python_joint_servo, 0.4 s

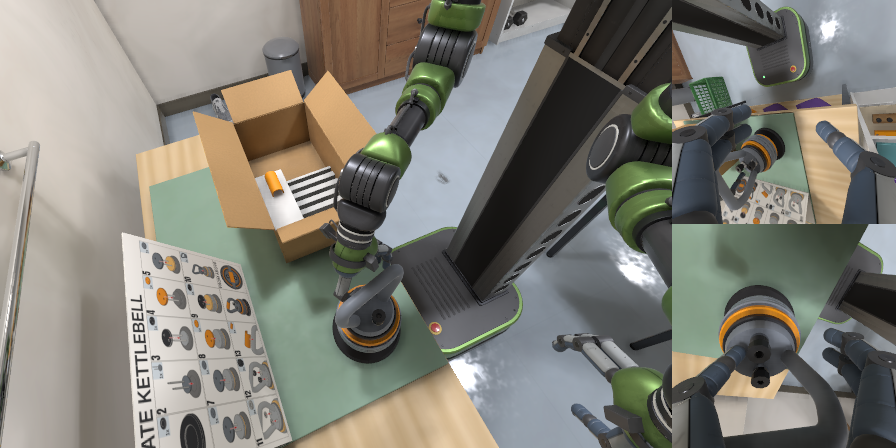R joints -39 8 86 0 -59 -163, 443 101 171, -17 10 -98, -90 -43 11, 84, tips 0 -51 146, 12 50 146, -12 50 146. L joints 46 -14 125 -6 -97 -157, 264 391 263, -15 -40 -90, 30 85 -43, 70, tips 0 44 145, 12 -43 147, -12 -43 147. Torso joints 780. Base. Camera 575 333 776, -18 -52 -83, -92 40 -5
right.servo_j([-0.675, 0.133, 1.498, -0.007, -1.028, -2.844])
right.gripper.move(0.084)
right.move_thumb(0.000, -0.051, 0.146)
right.move_index(0.012, 0.050, 0.146)
right.move_middle(-0.012, 0.050, 0.146)
left.servo_j([0.798, -0.249, 2.184, -0.107, -1.699, -2.739])
left.gripper.move(0.070)
left.move_thumb(0.000, 0.044, 0.145)
left.move_index(0.012, -0.043, 0.147)
left.move_middle(-0.012, -0.043, 0.147)
torso.move(0.780)
base.move(0.000, 0.000, 0.000)

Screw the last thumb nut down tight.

right.servo_j([-0.690, 0.129, 1.508, -0.048, -1.047, -2.830])
right.gripper.move(0.085)
left.move_thumb(0.000, 0.044, 0.146)
